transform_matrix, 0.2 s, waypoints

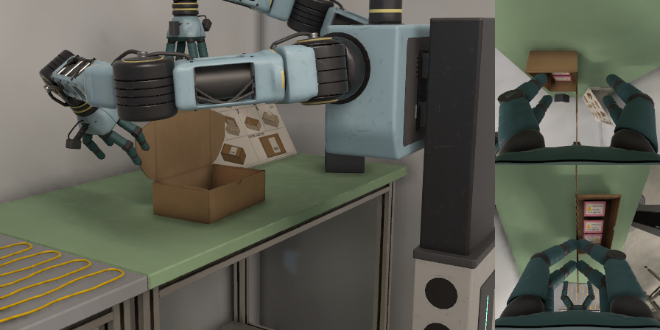R 543 -31 301, 0 -1 -100, -100 -1 0, 0, tips 19 -6 130, 19 7 131, -19 5 130, -19 -9 130. L 541 197 162, 1 -66 -75, 100 1 1, 83, tips 18 49 131, 19 -50 131, -19 -48 131, -19 49 131. Base. Camera -431 1225 417, 53 -82 -20, -84 -54 0
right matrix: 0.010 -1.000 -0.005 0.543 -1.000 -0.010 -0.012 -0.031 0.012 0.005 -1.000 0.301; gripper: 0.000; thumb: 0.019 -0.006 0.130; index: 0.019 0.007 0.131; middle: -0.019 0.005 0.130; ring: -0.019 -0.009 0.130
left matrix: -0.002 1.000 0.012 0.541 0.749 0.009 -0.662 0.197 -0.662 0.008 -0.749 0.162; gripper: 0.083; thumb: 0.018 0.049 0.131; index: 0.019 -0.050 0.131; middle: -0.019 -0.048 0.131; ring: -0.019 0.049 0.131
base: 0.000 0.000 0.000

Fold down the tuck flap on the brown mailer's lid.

right matrix: 0.010 -1.000 -0.002 0.541 -1.000 -0.010 -0.010 -0.030 0.010 0.002 -1.000 0.294; thumb: 0.019 -0.004 0.130; index: 0.019 0.004 0.129; middle: -0.019 0.002 0.129; ring: -0.019 -0.006 0.129
left matrix: -0.002 1.000 0.012 0.542 0.750 0.009 -0.662 0.197 -0.662 0.008 -0.750 0.162; gripper: 0.064; thumb: 0.018 0.038 0.131; index: 0.019 -0.039 0.131; middle: -0.019 -0.035 0.131; ring: -0.019 0.037 0.131
